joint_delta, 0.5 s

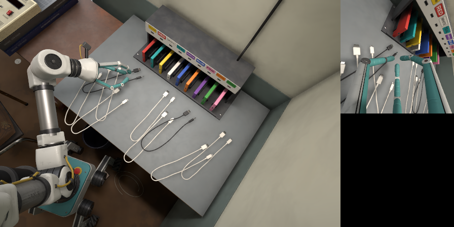R joints 4 0 -31 102 -46 -92 132, 531 -217 66, 50 -57 -66, -44 -82 38, 19, tips 0 -16 199, 14 8 199, -14 8 199. Torso joints 465. Base. Camera 180 -464 841, 32 3 -95, 33 -94 8

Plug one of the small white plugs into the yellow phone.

R494502501484501517515501t500500500i500500500m500500500 B500500500
